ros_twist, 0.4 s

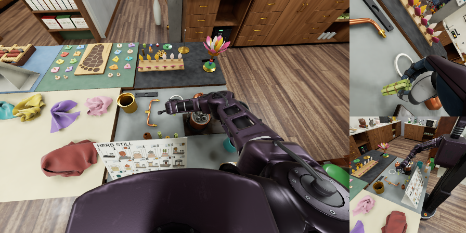R 541 -31 91, 0 -17 -99, 100 0 0, 17, tips 13 24 105, 20 54 105, 6 54 105, -8 33 51, -17 33 46. Base. Camera 116 -6 775, 47 -3 -88, -7 -100 0

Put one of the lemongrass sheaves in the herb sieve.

twist: {linear: {x: -0.001, y: -0.002, z: 0.035}, angular: {x: 0.00, y: 0.00, z: 0.00}}
gripper: {position: 0.002}
thumb: {thumb_x: 0.001, thumb_y: 0.003, thumb_z: -0.001}
index: {index_x: 0.000, index_y: 0.000, index_z: 0.000}
middle: {middle_x: 0.000, middle_y: 0.000, middle_z: 0.000}
ring: {ring_x: 0.000, ring_y: 0.000, ring_z: -0.002}
little: {little_x: -0.001, little_y: 0.000, little_z: -0.005}
cmd_vel: {linear: {x: 0.000, y: 0.000}, angular: {z: 0.000}}
